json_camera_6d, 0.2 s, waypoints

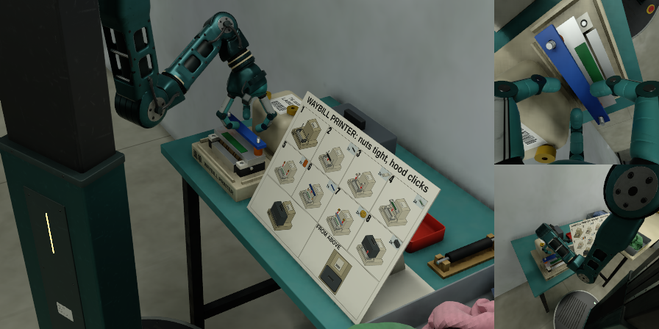R -1 -92 1719, -1 83 55, -87 -28 41, 43, tips 0 -33 143, 25 14 136, -25 14 136. Base. Camera 994, 0 -83 -55
{"arm": {"position": [-0.001, -0.092, 1.719], "rotation": [-0.502, 0.476, -0.722, -0.865, -0.284, 0.414], "gripper": 0.043, "thumb": [0.000, -0.033, 0.143], "index": [0.025, 0.014, 0.136], "middle": [-0.025, 0.014, 0.136]}, "base": [0.000, 0.000, 0.000]}

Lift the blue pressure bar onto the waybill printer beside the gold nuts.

{"arm": {"position": [-0.002, -0.092, 1.720], "rotation": [-0.502, 0.475, -0.723, -0.865, -0.284, 0.414], "gripper": 0.044, "thumb": [0.000, -0.032, 0.137], "index": [0.026, 0.016, 0.137], "middle": [-0.026, 0.014, 0.136]}, "base": [0.000, 0.000, 0.000]}
